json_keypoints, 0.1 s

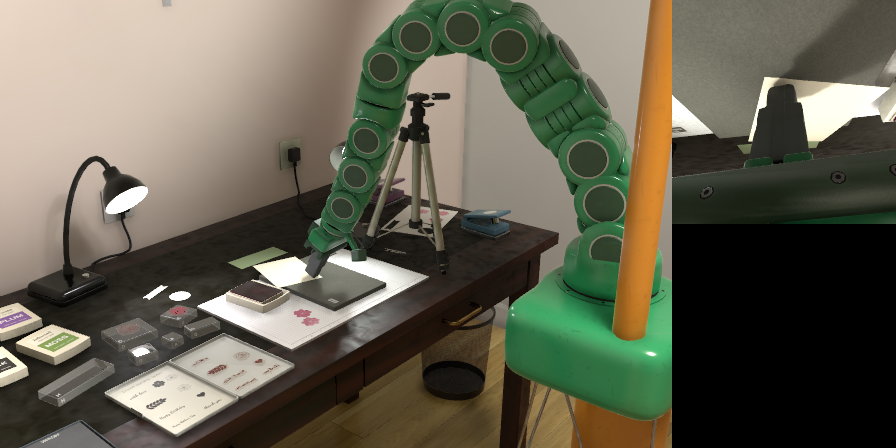R 648 163 35, 49 3 -87, -8 100 -1, 0. Camera -474 1303 731, 64 -69 -35, -74 -67 -2
{"arm": {"points": [589.2, 159.0, 139.5, 649.0, 152.7, 35.1, 647.5, 172.7, 35.0]}}

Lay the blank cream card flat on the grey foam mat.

{"arm": {"points": [580.6, 152.0, 137.7, 639.8, 146.9, 32.9, 637.5, 167.9, 32.7]}}
